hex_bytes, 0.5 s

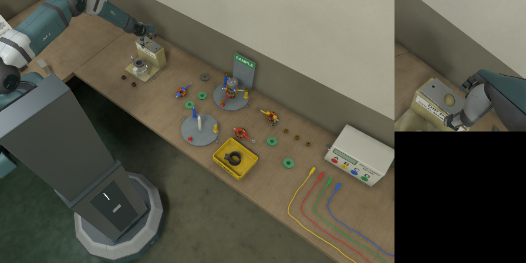R -303 1118 1245, -10 99 9, 64 -1 77, 46, tips 15 5 124, 15 88 126, 6 43 74. Base. Camera 1279, -4 85 52, 100 5 0

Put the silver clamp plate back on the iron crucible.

7F78258047FE83D88486A800800800800800800800800800800800800
